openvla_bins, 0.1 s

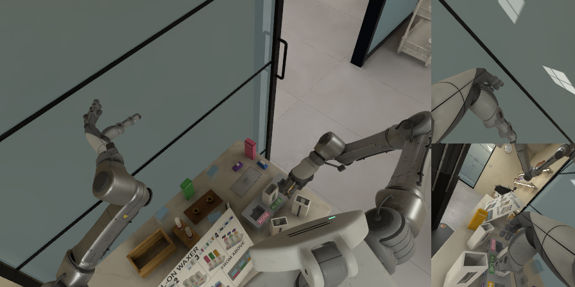R 311 188 1388, -18 69 70, -81 30 -50, 53, tips 13 16 134, 26 85 135, 7 86 135, -11 43 71. L -269 -89 954, 35 -74 58, 94 25 -24, 104, tips 9 10 133, 25 -112 135, 7 -113 135, -11 -113 131. Base. Camera 1438, -8 -57 -82

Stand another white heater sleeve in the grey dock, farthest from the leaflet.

132 130 128 128 119 116 131 128 128 128 128 128 128 128 128 128 128 128 128 128 128 128 128 128 128 255 128 128 128 128 128 128 128 128 128 128 128 128 128 128 128
